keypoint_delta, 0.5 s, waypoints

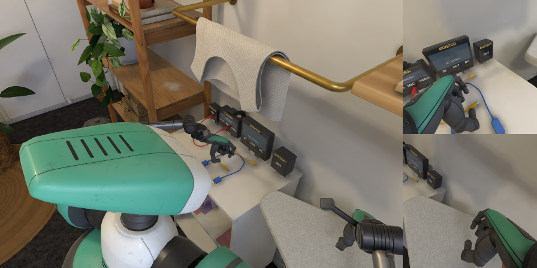R 357 665 360, -11 99 10, 67 0 74, 15, tips 17 25 106, 17 68 108, 7 43 74, -10 40 66, -21 39 59. L 82 815 781, 21 91 -36, -88 1 -48, 22, tips 16 -21 106, 17 -73 108, 6 -44 74, -10 -40 65, -22 -39 59. Base. Camera 868, -1 65 76, 100 2 0

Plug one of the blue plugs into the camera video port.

R500500500503500504497500497t500500500i499500500m500500499r500500500l501500500 L522493474421502525437502460t500500500i500500500m500500500r500500500l500500500 B500500500
